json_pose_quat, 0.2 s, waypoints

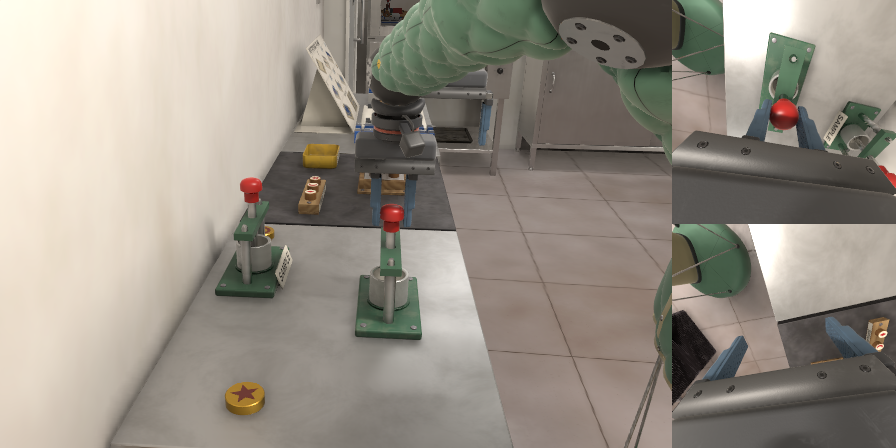R 555 -89 210, 0 0 -100, 96 28 0, 110. L 579 191 154, 1 0 -100, 96 28 0, 34. Camera 360 1013 491, 32 -87 -38, -94 -35 1
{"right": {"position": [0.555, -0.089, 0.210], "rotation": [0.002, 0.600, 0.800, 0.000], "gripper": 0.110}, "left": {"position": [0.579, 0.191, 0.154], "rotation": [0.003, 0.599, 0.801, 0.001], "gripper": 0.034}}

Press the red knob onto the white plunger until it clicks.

{"right": {"position": [0.557, -0.089, 0.210]}, "left": {"position": [0.580, 0.190, 0.160], "rotation": [0.000, 0.599, 0.800, -0.001], "gripper": 0.000}}
